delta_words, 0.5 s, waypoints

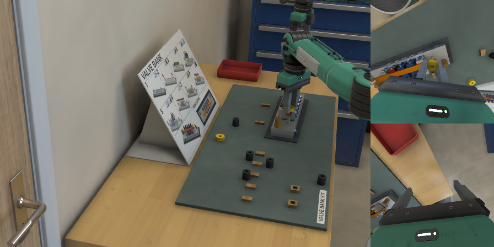R 451 687 2039, 0 100 0, 57 0 82, 110. L 343 741 1564, 0 100 0, -74 0 -68, 25. Base. Camera 837, 1 46 89, 100 -2 0

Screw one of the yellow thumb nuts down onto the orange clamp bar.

R up 1 tipaway 0 L up 1 cw 63 close 25 B500500500
